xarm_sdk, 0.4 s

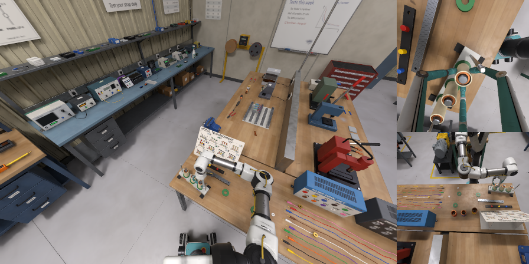R 475 -30 100, 0 0 -100, -76 64 0, 36, tips 0 -23 199, 21 13 199, -22 13 199. Base. Camera 58 -8 1136, 68 -1 -73, -2 -100 0
arm.set_servo_cartesian([474.8, -30.0, 100.3, 180.0, 0.0, -130.1])
arm.set_gripper_position(173)
arm.move_thumb(0.0, -22.7, 198.9)
arm.move_index(21.0, 13.0, 199.1)
arm.move_middle(-21.9, 12.8, 199.1)
base.move(0.0, 0.0, 0.0)

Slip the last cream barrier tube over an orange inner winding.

arm.set_servo_cartesian([474.9, -30.0, 97.2, 180.0, 0.1, -130.1])
arm.set_gripper_position(186)
arm.move_thumb(0.0, -24.1, 199.0)
arm.move_index(22.5, 14.1, 199.2)
arm.move_middle(-23.2, 14.0, 199.2)
base.move(0.0, 0.1, 0.0)
